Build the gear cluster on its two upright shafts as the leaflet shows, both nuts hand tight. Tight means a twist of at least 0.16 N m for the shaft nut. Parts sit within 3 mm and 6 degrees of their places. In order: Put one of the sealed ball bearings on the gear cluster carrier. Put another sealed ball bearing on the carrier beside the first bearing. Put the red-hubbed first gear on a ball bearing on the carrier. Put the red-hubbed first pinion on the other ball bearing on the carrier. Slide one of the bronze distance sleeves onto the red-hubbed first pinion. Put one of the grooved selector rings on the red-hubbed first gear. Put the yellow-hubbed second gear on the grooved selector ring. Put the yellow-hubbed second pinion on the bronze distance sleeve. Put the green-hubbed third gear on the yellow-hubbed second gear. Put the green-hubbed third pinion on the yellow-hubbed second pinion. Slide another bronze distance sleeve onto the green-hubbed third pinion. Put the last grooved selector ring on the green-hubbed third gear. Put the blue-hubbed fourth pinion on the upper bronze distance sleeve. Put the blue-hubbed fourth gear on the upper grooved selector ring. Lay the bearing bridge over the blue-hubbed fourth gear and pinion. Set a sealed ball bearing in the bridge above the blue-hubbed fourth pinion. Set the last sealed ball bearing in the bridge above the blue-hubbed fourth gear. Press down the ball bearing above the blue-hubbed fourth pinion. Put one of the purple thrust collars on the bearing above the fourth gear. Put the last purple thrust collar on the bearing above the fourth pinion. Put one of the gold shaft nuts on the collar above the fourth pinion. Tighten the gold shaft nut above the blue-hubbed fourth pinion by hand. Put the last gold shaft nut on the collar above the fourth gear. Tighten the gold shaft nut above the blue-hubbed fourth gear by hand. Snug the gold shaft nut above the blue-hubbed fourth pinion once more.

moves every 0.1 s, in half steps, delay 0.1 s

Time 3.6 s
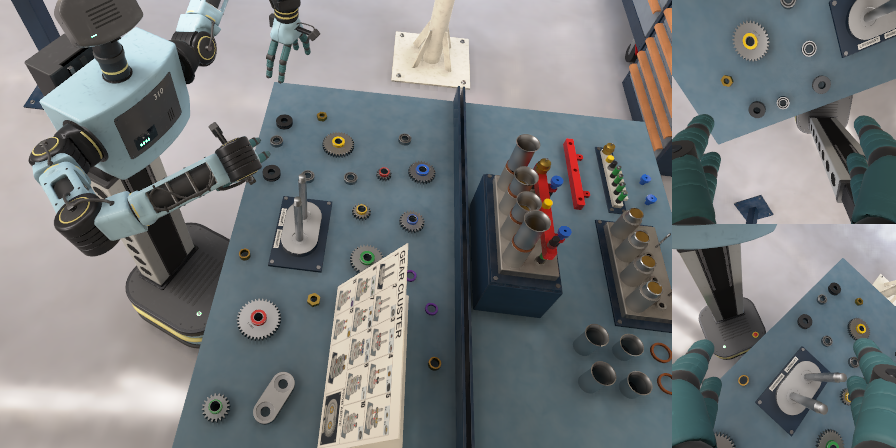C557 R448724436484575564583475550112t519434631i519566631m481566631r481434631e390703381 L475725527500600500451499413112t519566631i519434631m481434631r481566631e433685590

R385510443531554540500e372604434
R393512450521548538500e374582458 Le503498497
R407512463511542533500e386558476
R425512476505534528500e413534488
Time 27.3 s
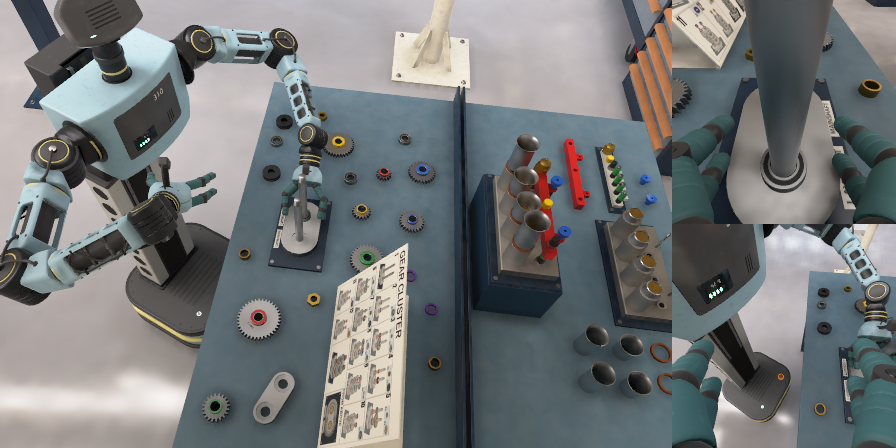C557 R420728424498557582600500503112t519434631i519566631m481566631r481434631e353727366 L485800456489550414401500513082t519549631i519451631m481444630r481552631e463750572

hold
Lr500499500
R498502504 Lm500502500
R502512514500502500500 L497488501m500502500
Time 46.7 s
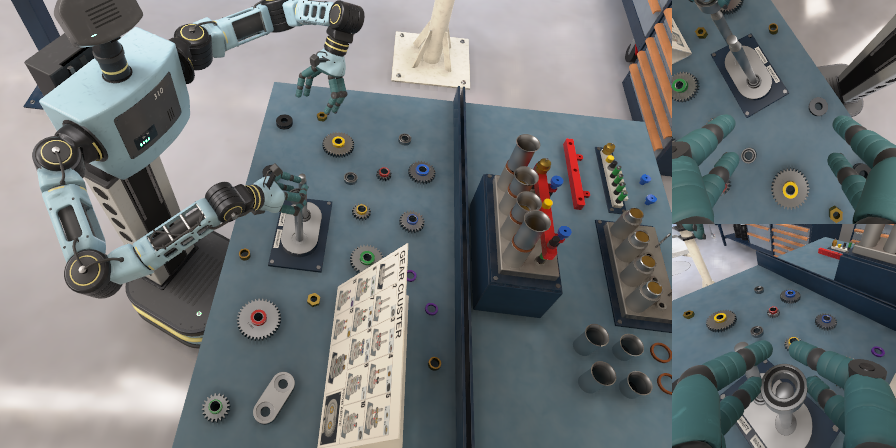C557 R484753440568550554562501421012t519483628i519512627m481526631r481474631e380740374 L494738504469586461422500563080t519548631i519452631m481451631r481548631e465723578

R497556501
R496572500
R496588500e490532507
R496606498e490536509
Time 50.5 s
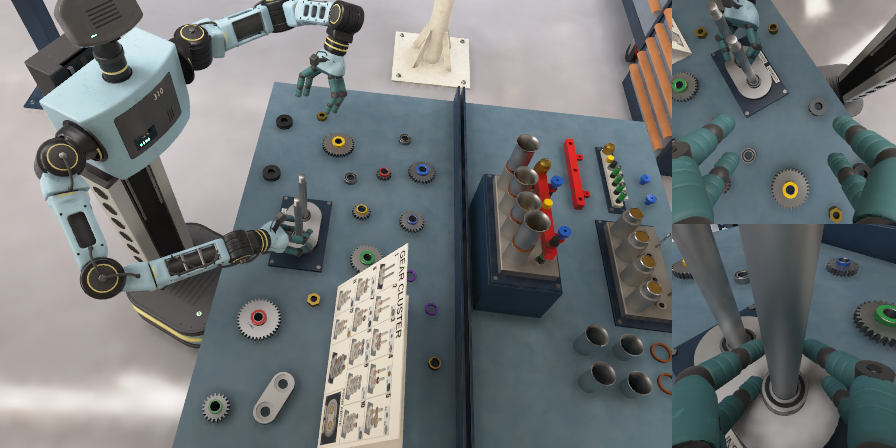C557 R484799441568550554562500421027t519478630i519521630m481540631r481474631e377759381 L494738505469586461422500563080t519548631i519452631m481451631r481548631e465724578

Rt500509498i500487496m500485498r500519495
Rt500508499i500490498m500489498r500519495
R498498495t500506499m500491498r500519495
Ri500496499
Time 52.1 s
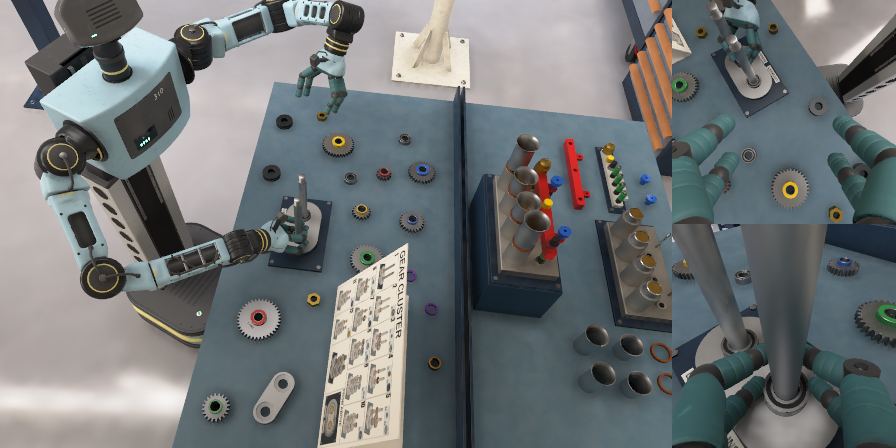C557 R484799441568550554562500421002t519490627i519509627m481529630r481476631e377759381 L494738505469586461422500563080t519548631i519452631m481451631r481548631e466724578

R498494495
R498498495
R498500495
R498502495e503494499
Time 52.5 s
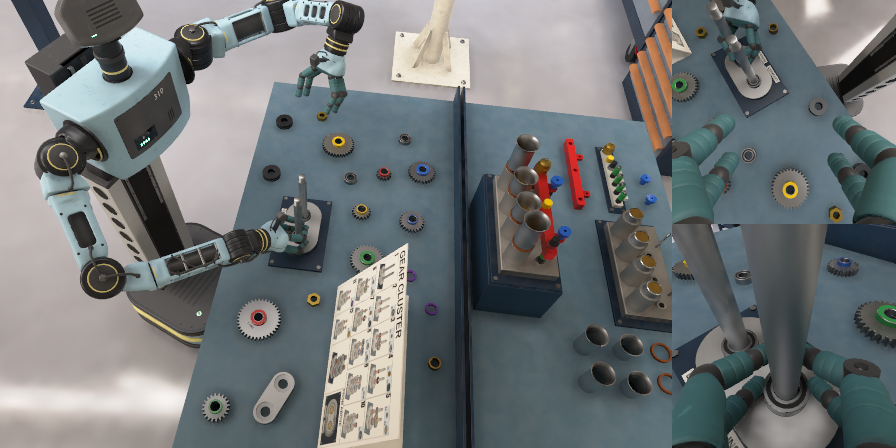C557 R484799441568550554562500422002t519490627i519509627m481529630r481476632e377759381 L494738505469586461422500563080t519548631i519452631m481451631r481548631e466724578

R500502496
R502500496
R499500497
R496500498
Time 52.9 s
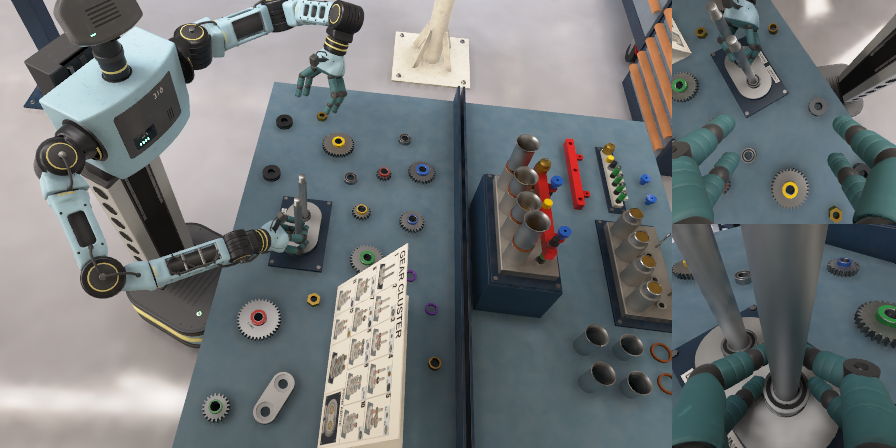C557 R484799441568550554562500421002t519490627i519508627m481529630r481476632e377758381 L494738505469586461422500563080t519548631i519452631m481451631r481548631e465723578

R495502496
R494502493
R497502492
hold
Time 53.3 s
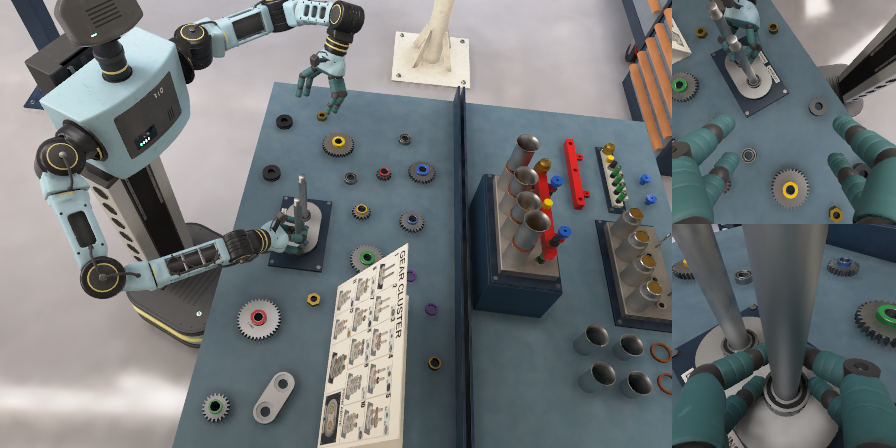C557 R484799441568550554562500421002t519490627i519509627m481529630r481476632e377758381 L494738505468586461422500563080t519548631i519452631m481451631r481548631e466723578

R499506493
R498508495r500519494
Rt500491503i500507502m500498500r500509497
Rt500474505i500526505m500511502r500490501
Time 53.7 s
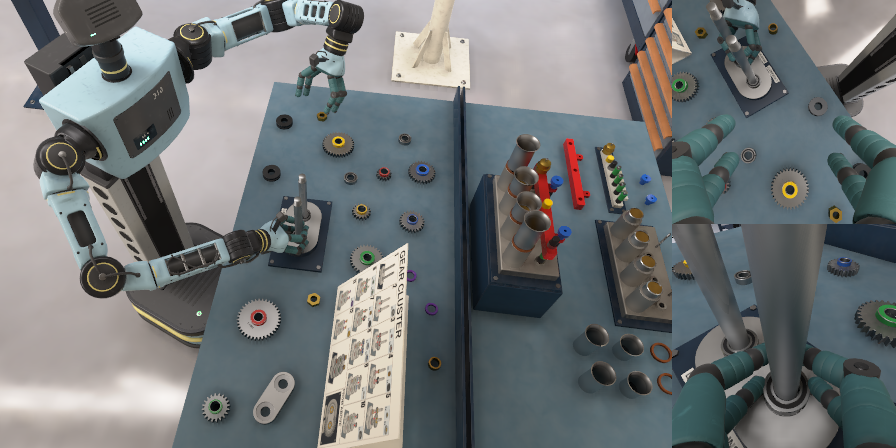C557 R484799441568550554562500421003t519490628i519509627m481529630r481476632e377758381 L494738505469586461422500563080t519548631i519452631m481451631r481548631e466723578

Rt500466504i500538504m500519501r500476500
Rt500471500i500533501m500521500r500474499
Ri500520499m500520499r500474498
Rt500493499m500516498r500479497
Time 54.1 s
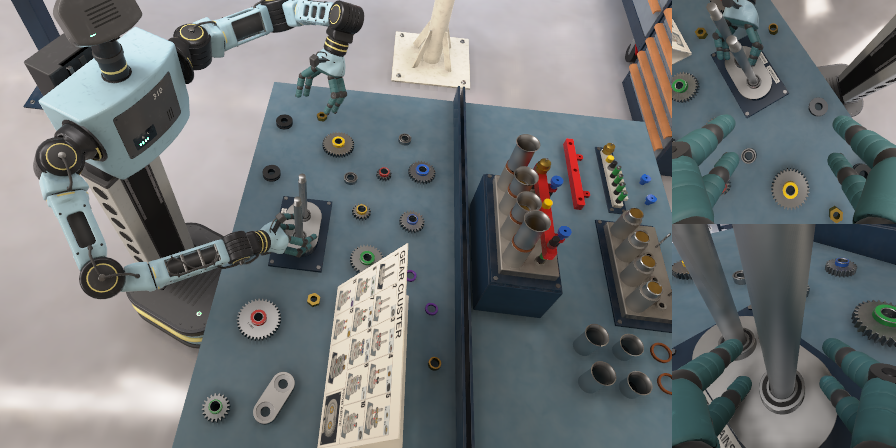C557 R484799440568549554562500421072t519455632i519543632m481543631r481459632e377758381 L494738504469587461422500563080t519548631i519452631m481451631r481548631e466723577

Rm500513499r500485498
R497506503500500500500m500501500r500489498
Rm500496501
Rm500494501r500496499
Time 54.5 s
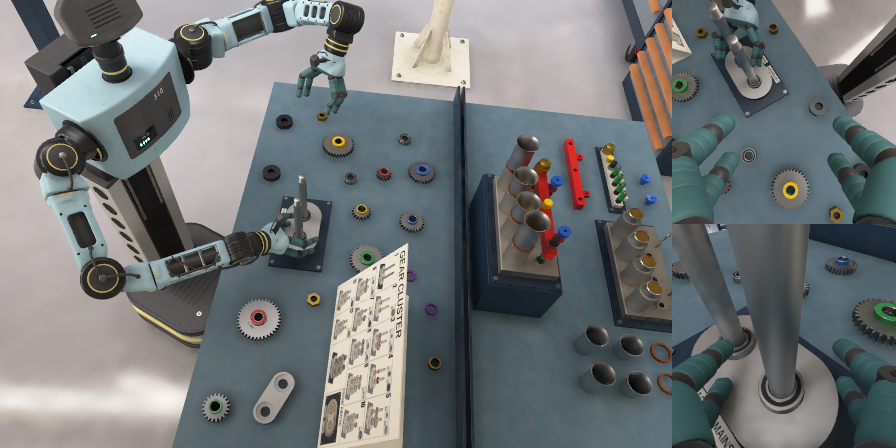C557 R484800440568550554562501421081t519451631i519548631m481554631r481444630e377758381 L494738504469586461422500563080t519548631i519452631m481451631r481548631e465723578

Rr500499500
Rm500495500r500501500
Rm500495500r500503501
R495502502m500494500r500504501
R495492502r500505502
R495480498497498501500m500495501r500506502
R492454483490488507500m500496501r500506501
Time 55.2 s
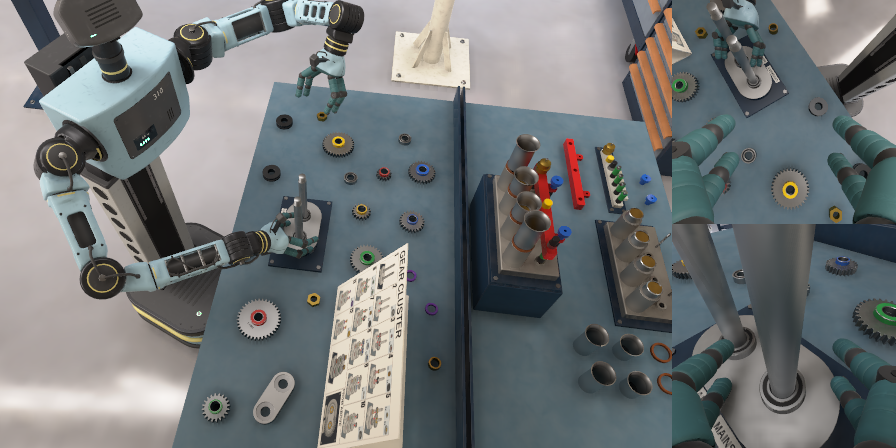C557 R484800440568550554562500421081t519451631i519548631m481549631r481445630e377758381 L494738504469586461422500563080t519548631i519452631m481451631r481548631e465723578

R487432466485476515500t500494500i500507500m500506500r500497500
R477424439473460525500t500486500i500517500m500518500r500485500
R466426415464446532500i500516500m500518500
R456440393454438534500t500490500m500513500
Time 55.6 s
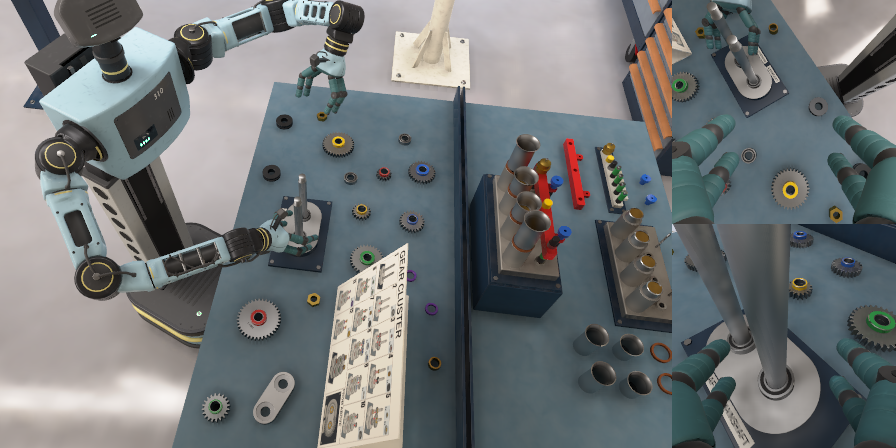C557 R482791435558560556570499429095t519444632i519555631m481553632r481444631e378751378 L494738504469586461422500563080t519548631i519452631m481451631r481548631e465723578

R449456379451434533500
R444480370447434527500e539432500
R443498367444434523500
R443518367442434518500
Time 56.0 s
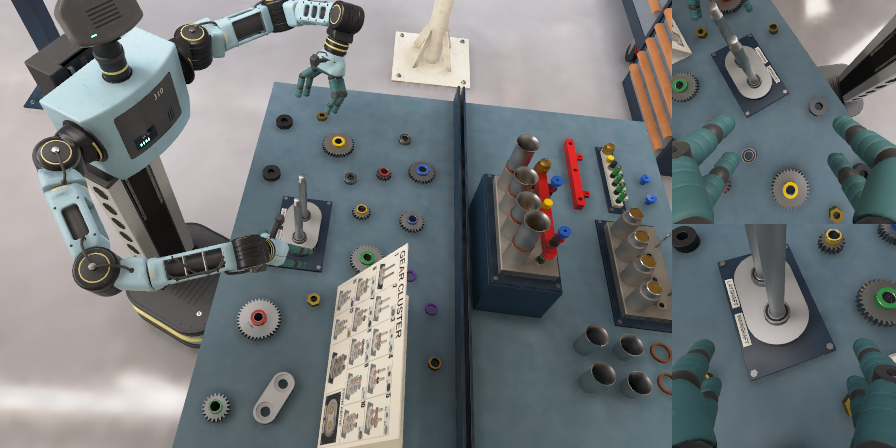C557 R473784414523583550592498461112t519434631i519566631m481566632r481434631e384739376 L494738504469586461422500563080t519548631i519452631m481451631r481548631e465723578

R445532373440434513500
R448546385440436506500
R455552399443442501500
R465546426455454498500
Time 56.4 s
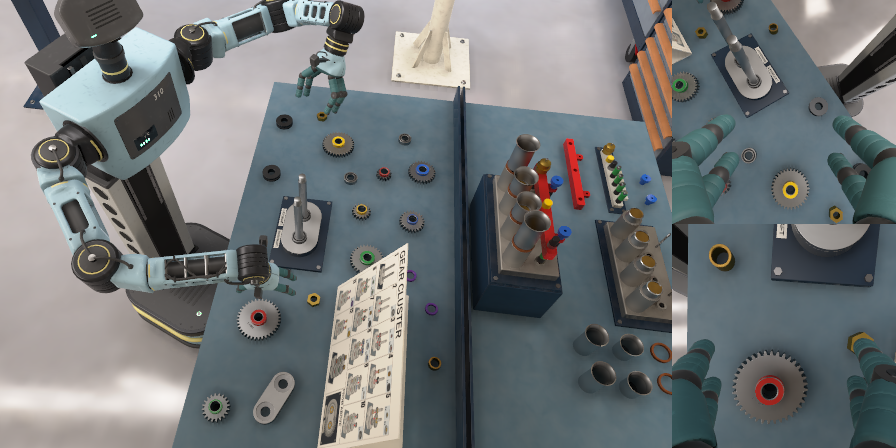C557 R463789391502597523600498500112t519434631i519566631m481566632r481434631e385734375 L494738504469586461422500563080t519548631i519452631m481451631r481548631e465723578

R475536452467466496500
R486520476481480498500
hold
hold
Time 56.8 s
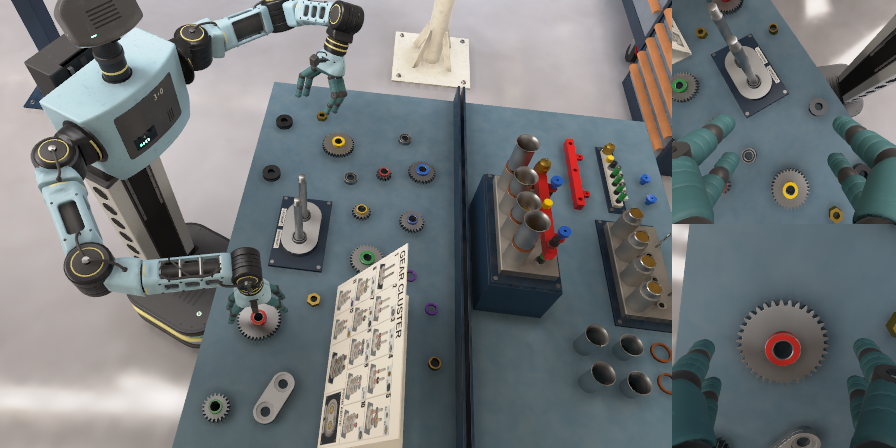C557 R459796381500600501597499524112t519434631i519566631m481566632r481434631e382734374 L494738504469586461422500563080t519548631i519452631m481451631r481548631e465723578

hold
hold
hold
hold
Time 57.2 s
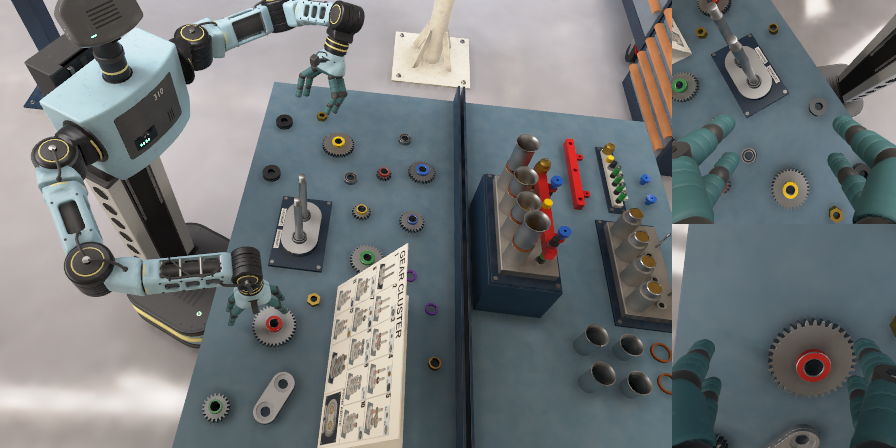C557 R459796380500600500597500525112t519434631i519566631m481566632r481434631e382734374 L494738504469586461422500563080t519548631i519452631m481451631r481548631e465723578

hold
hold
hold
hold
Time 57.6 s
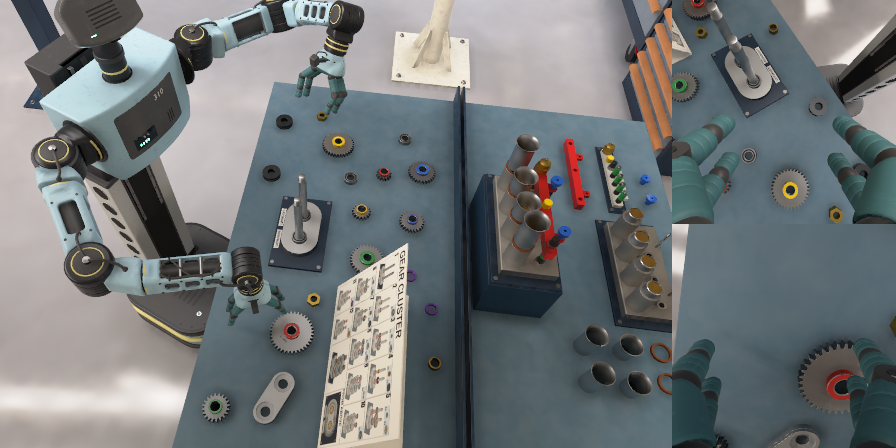C557 R459796380500600500597500524112t519434631i519566631m481566632r481434631e382734374 L494738504469586461422500563080t519548631i519452631m481451631r481548631e465723578

hold
R503496484500496500500
R509492465500490500500
R520488435500482500500
R525488413500476500500e536486518
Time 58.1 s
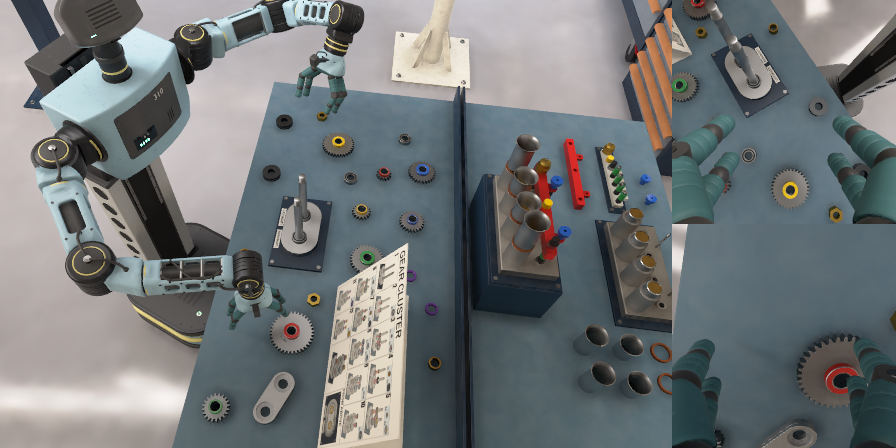C557 R460796377500600500596500528112t519434631i519566631m481566632r481434631e383733374 L494738504469587461422500563080t519548631i519452631m481451631r481548631e465723578

R526490417498478499500
R518492436498484499500
R509496465498490499500
hold
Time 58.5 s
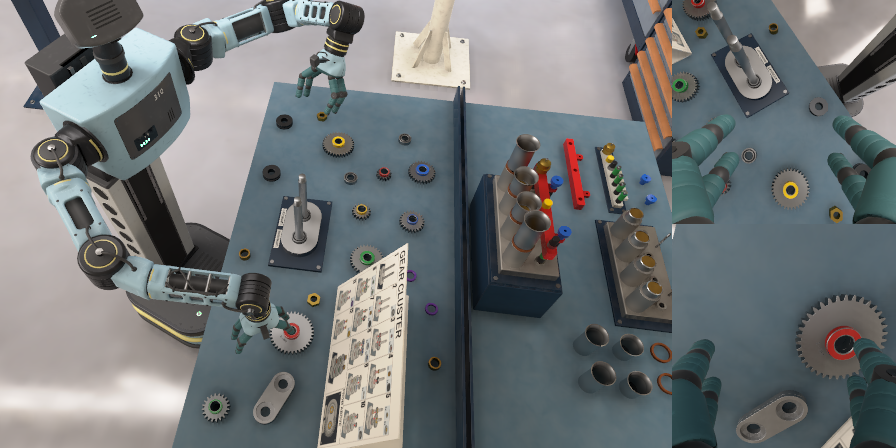C557 R464794363499600501592500540112t519434631i519566631m481566632r481434631e389732377 L494738504469587461422500563080t519548631i519452631m481451631r481548631e465723578

hold
hold
hold
B502504500
B509514500
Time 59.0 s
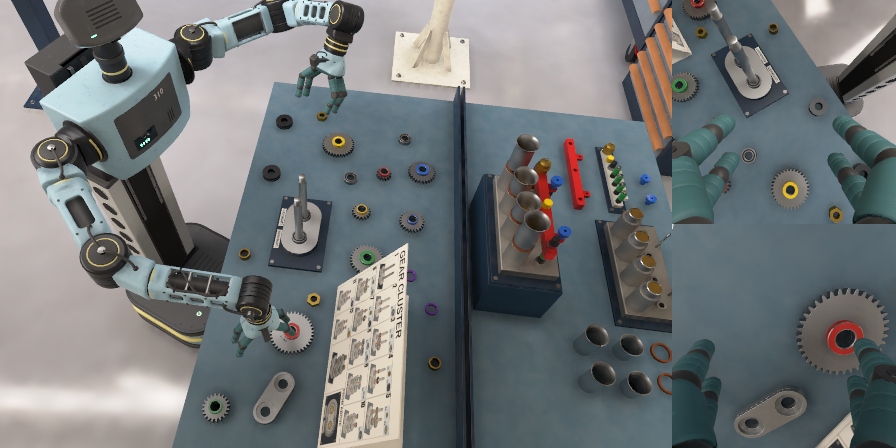C557 R465794362500600500591500541112t519434631i519566631m481566632r481434631e390732378 L494738504469587461422500563080t519548631i519452631m481451631r481548631e465723578

B517527500
R507500505 B521534500
B520533501
B514524501
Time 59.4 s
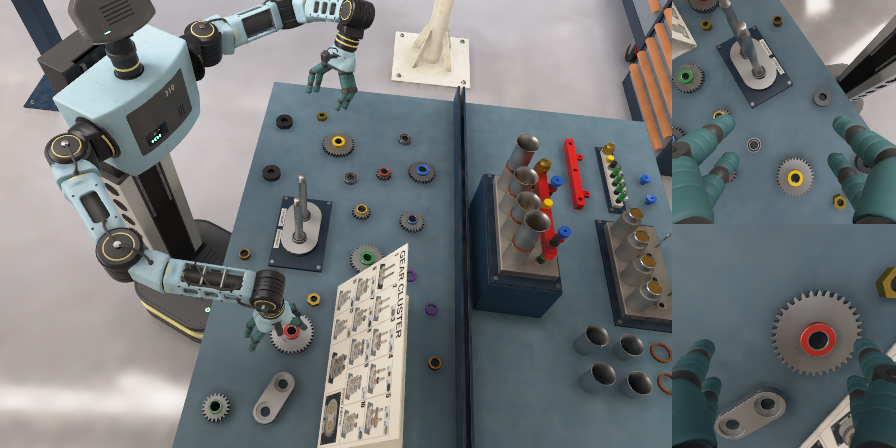C557 R474794367500600501591500541112t519434631i519566631m481566632r481434631e400732383 L504738509469587461422500563080t519548631i519452631m481451631r481548631e476724583

hold
hold
hold
hold
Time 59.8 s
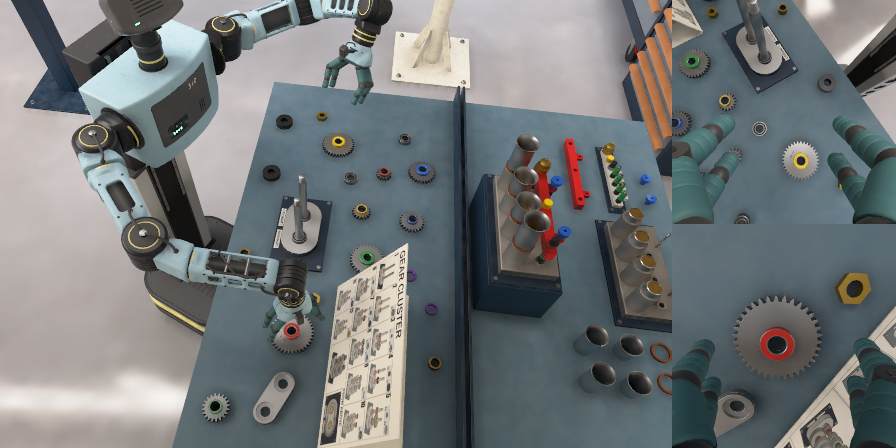C557 R481794372499600500591501541112t519434631i519566631m481566632r481434631e405731386 L511738514469586461422500562080t519548631i519452631m481451631r481548631e481723587

hold
hold
hold
hold
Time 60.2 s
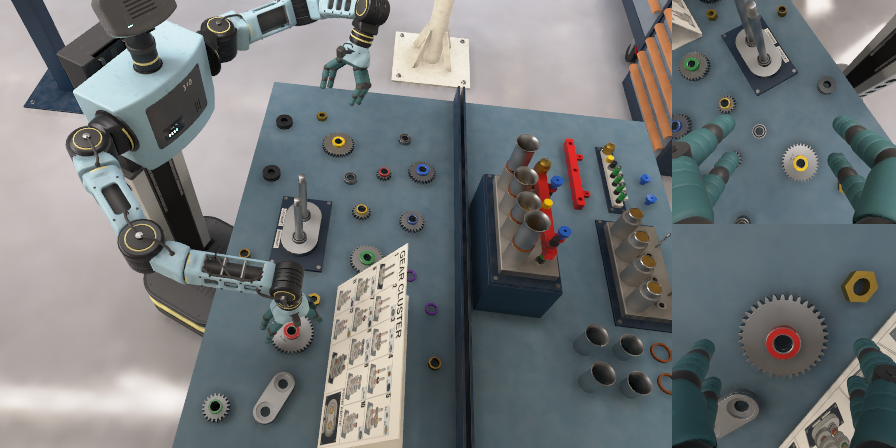C557 R481794371499600500591500541112t519434631i519566631m481566632r481434631e406732387 L511738514468586461422500562080t519548631i519452631m481451631r481548631e481723587

hold
hold
hold
hold
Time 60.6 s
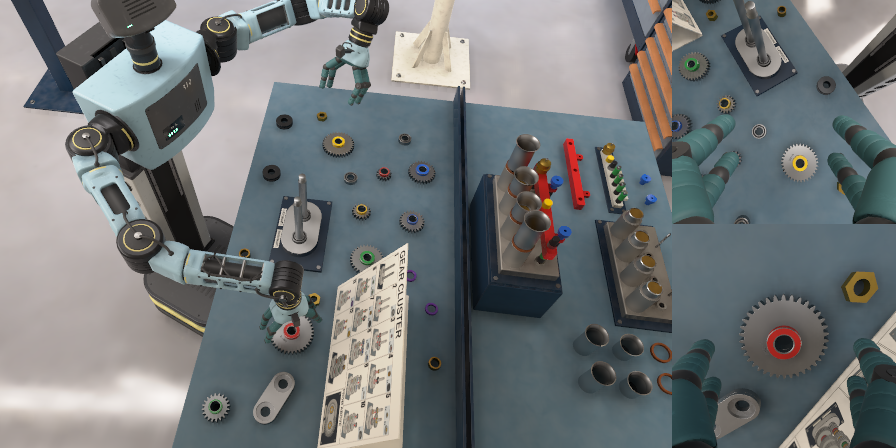C557 R480794371500600500591500541112t519434631i519566631m481566632r481434631e406732387 L510738513469587461422500562080t519548631i519452631m481451631r481548631e481723587

R497506501
R496516500
R496536500
R496552500
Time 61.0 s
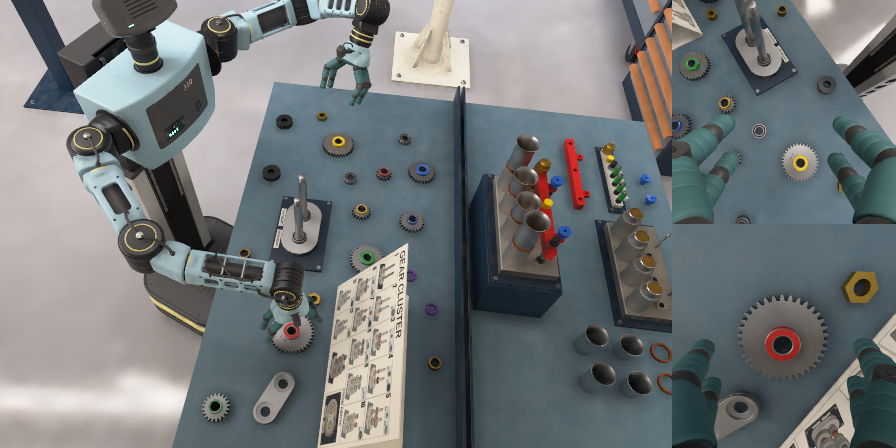C557 R481795371500600500591500541112t519434631i519566631m481566632r481434631e406732387 L510738514469586461422500562080t519548631i519452631m481451631r481548631e481723587

R497560501
R497558501
R497550501
R496538500t500505500i500495500m500495500r500505500
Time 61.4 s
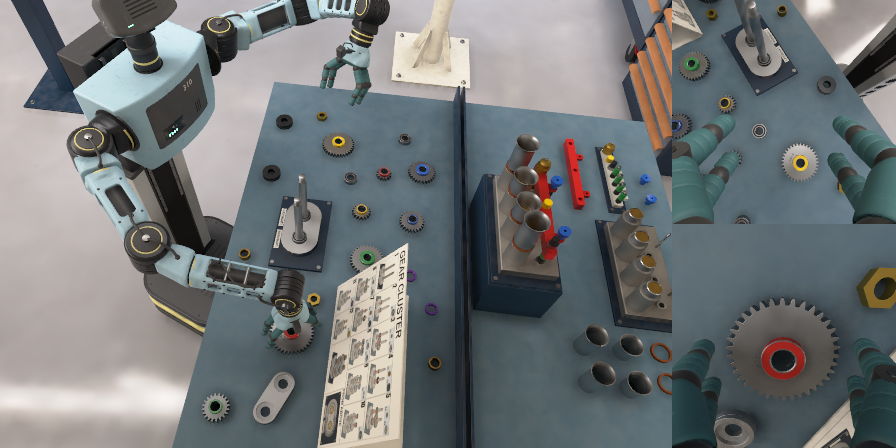C557 R481805371499600500591500541112t519434631i519566631m481566632r481434631e407737388 L510738513469587461422500562080t519548631i519452631m481451631r481548631e481723587

R496526498
R496516498i500495500
R497508501t500498500i500495500m500497500r500504500
Ri500495500m500496500r500500501
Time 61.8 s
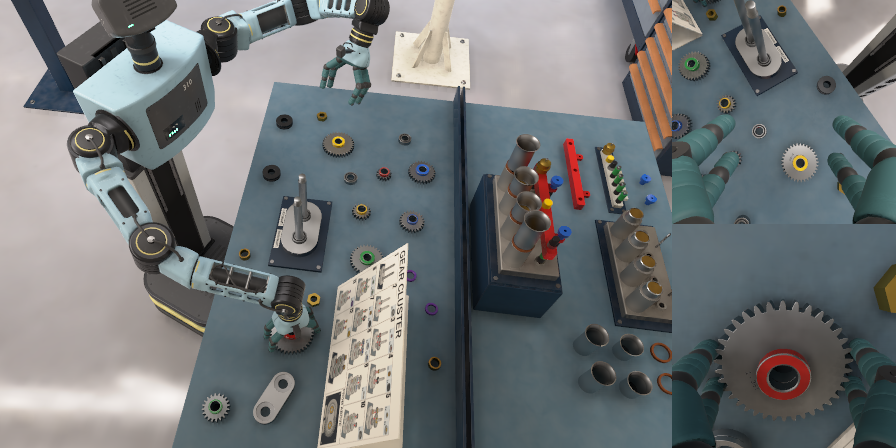C557 R481810371500600500591500541107t519438631i519562631m481563631r481438631e408739390 L510738514469587461422500562080t519548631i519452631m481451631r481548631e481723587

Rt500499500i500497500m500495500
Rt500499500i500500501m500495500r500500501
Rm500494500r500501500
Rm500494501r500501500
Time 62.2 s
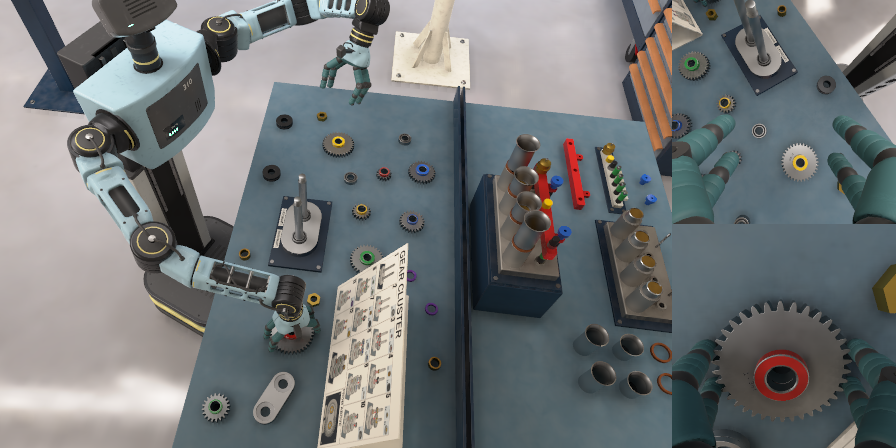C557 R481811371500600500591500541108t519436631i519560631m481560631r481436631e408739390 L510738514469586461422500562080t519548631i519452631m481451631r481548631e481723587

Ri500499500m500498501
Rt500510503i500483503m500484503r500516504
Rt500521504i500468502m500468502r500532505
Rt500528504i500456500m500456499r500544503
hold
R496504500i500458499m500456498
R497494503
R496478505500496500500
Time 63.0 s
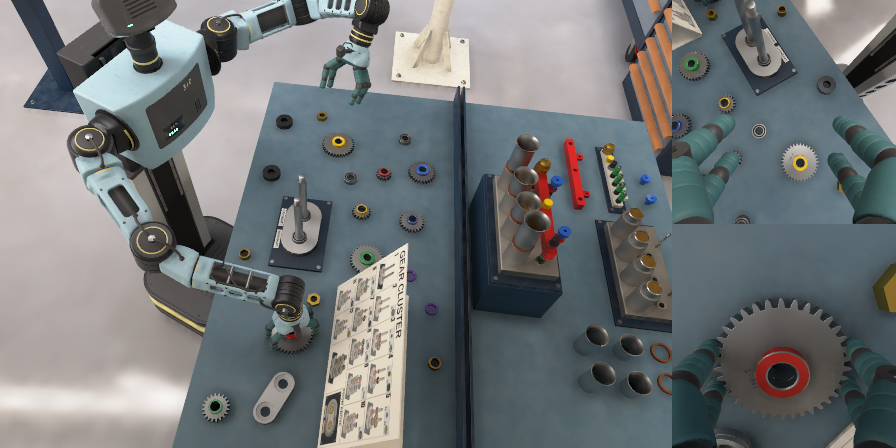C557 R481810371500600500591500541100t518440632i519557632m481557631r481440632e408739390 L510738514469586461422500562080t519548631i519452631m481451631r481548631e481723587

R499444517501482498500
R501404533501466498500
R504372556501446498500e492446483
R504352576500432500500e496438489
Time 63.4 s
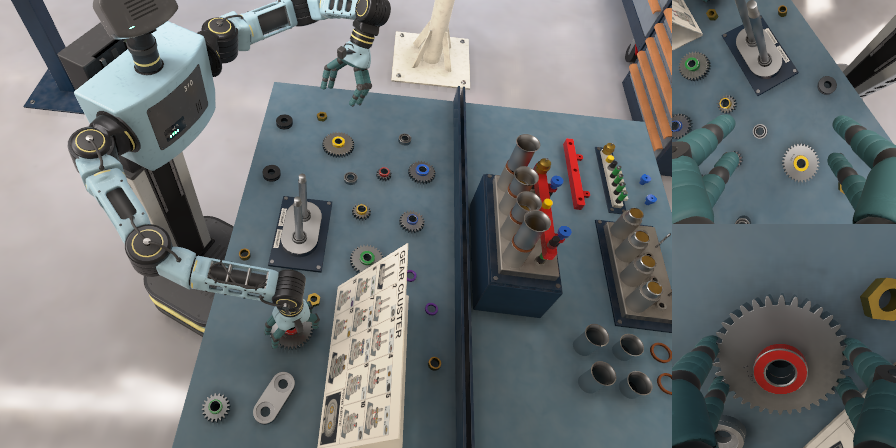C557 R481804373500600500587500549099t522440632i519555632m481554632r481442633e406736388 L510738513468587461422500562080t519548631i519452631m481451631r481548631e481723587

R507352593500422500500e505438498
R506360605500420500500e515444505
R505372616500418500500e520448513
R501380625502416501500t496525503i501460499m501460498r501537501e526452520
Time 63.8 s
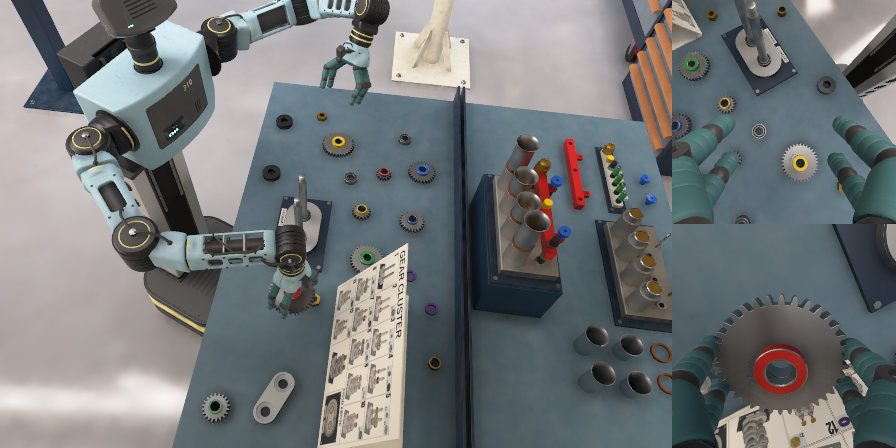C557 R483780388500600500557500582099t522440632i519555632m481554632r481442633e405726386 L510738513469586461422500562080t519548631i519452631m481451631r481548631e481723587

R498388633502414501500e535456529
R496400638499412502500i501460499m501460498r501537501e541462536
R496416638500410500500i501460499m501460498r502537501e546470540
R495434635500410500500i502460499m502460498r502537501e548472545
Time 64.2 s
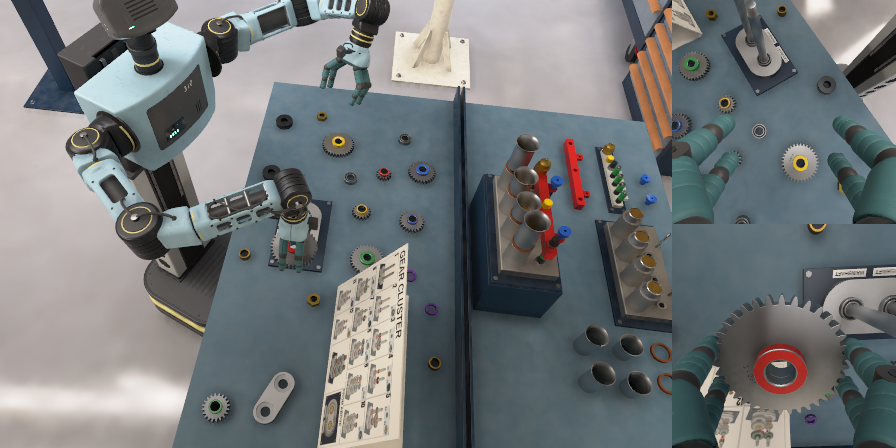C557 R483762410500600500509500600099t522440632i519555632m481554632r481442633e410719389 L510738513469586461422500562080t519548631i519452631m481451631r481548631e481724587

R493458626502412501500i502460499m502460498r502537501e540484542
R491476610502418501500i502460499m502460498r502537501e537490540
R490490581502436501500i502460499m502459498r502537501e525498528
R490496552500456500500i502460499m502459498r502537501e519500521
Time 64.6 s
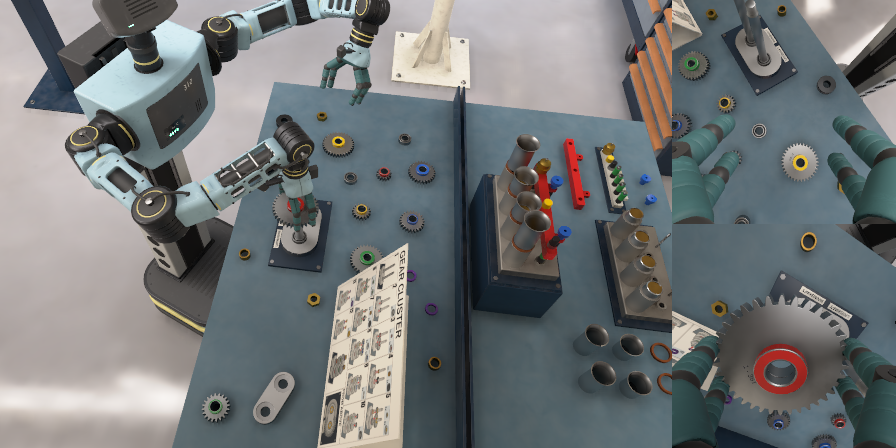C557 R483754433500600500456500590099t522440632i519555632m481554632r481443633e417715396 L510738514468586461422500562080t519548631i519452631m481451631r481548631e481723587

R493496525500476500500t495525503i502460499m502459498r503537501e507500510
R493494510i503460499m503460498r503537501e504498506
Ri503460499m503460498r503537501e501498503
Ri503460499m503460498r503537501
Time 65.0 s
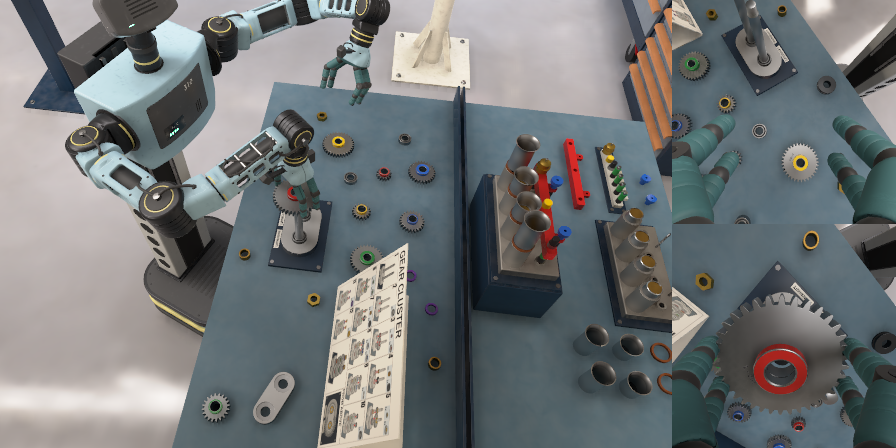C557 R482755440500600500439500579099t521440632i519555632m481554632r481443633e419715399 L510738513469586461422500562080t519548631i519452631m481451631r481548631e481723587

Ri503460499m503460498r503537501
R496494500i503460499m503460498r503536501
R497498501500498500500i503460499m503460498r504536501
R499504502500496500500i504460499m504460498r504536501
R500516500501494498500i504460499m504460498r504536501
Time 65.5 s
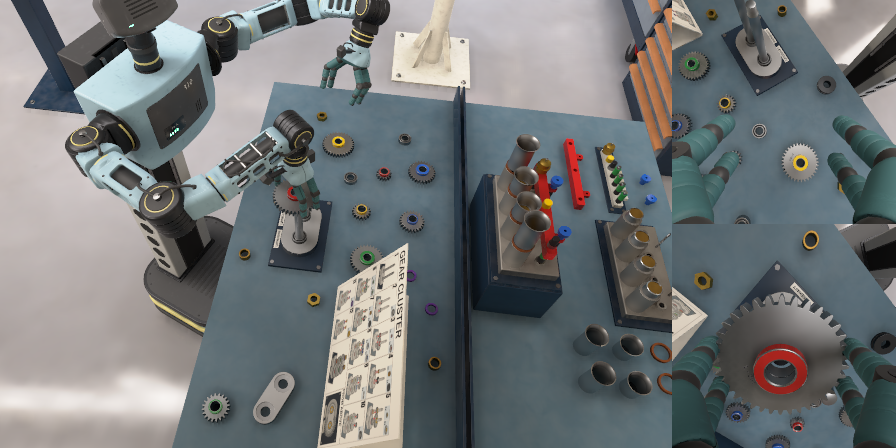C557 R482755440500600500438500579099t521440632i519555632m481554632r481443633e420716399 L510738514469586461422500562080t519548631i519452631m481451631r481548631e481723587

R500528500i504460499m504460498r504536501
R497542501t495525503i504460499m504460498r504536501
R496554500i504460499m504460498r504536501
R494566499502500495500i504460499m504460498r505536501e490532487
